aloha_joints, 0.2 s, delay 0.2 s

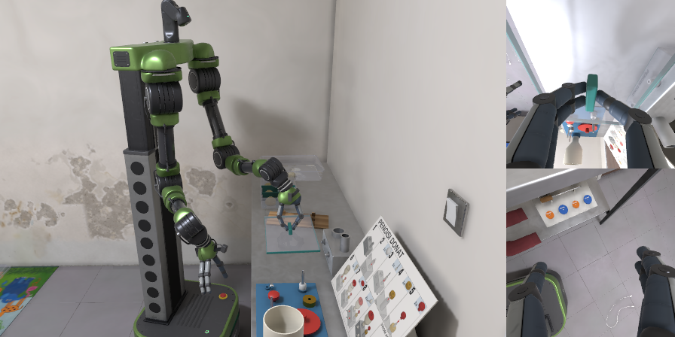R joints 55 -17 109 32 -99 38, 321 -439 802, 32 -28 -91, -16 -96 24, 126, tips 0 -75 146, 12 74 147, -12 74 147. L joints -43 22 81 -24 -66 -116, 549 -194 918, 8 -33 -94, 98 20 1, 8, tips 0 13 145, 12 -12 146, -12 -11 147. Torso joints 672. Base. Camera 717 -1535 1672, -21 91 -36, 98 22 -1
[-0.747, 0.393, 1.421, -0.422, -1.153, -2.030, 0.06, 0.000, 0.013, 0.145, 0.012, -0.012, 0.146, -0.012, -0.011, 0.147, 0.957, -0.290, 1.906, 0.552, -1.736, 0.670, 1.00, 0.000, -0.075, 0.146, 0.012, 0.074, 0.147, -0.012, 0.074, 0.147, 0.672, 0.000, 0.000, 0.000]

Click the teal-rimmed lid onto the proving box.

[-0.749, 0.400, 1.465, -0.413, -1.203, -2.052, 0.00, 0.000, -0.009, 0.134, 0.012, 0.006, 0.139, -0.012, 0.007, 0.138, 0.957, -0.290, 1.907, 0.552, -1.736, 0.669, 1.00, 0.000, -0.075, 0.146, 0.012, 0.074, 0.147, -0.012, 0.074, 0.147, 0.672, 0.000, 0.000, 0.000]
